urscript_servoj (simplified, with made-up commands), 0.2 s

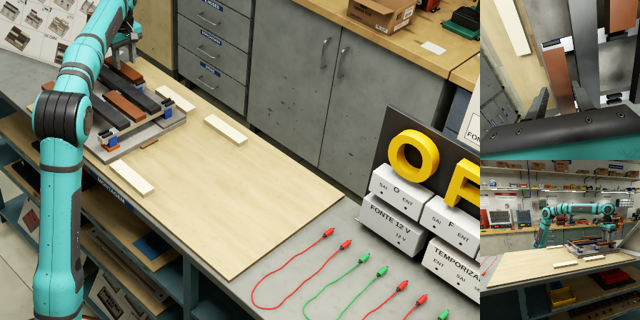R joints -44 20 72 0 87 -50, 633 558 978, 0 0 -100, -100 -8 0, 46. Camera -250 -962 2119, 51 55 -66, 77 -64 5
servoj([-0.7720, 0.3487, 1.2623, 0.0020, 1.5256, -0.8788])
rq_move(148)

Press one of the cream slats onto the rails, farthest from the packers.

servoj([-0.7103, 0.3320, 1.2655, 0.0025, 1.5400, -0.9398])
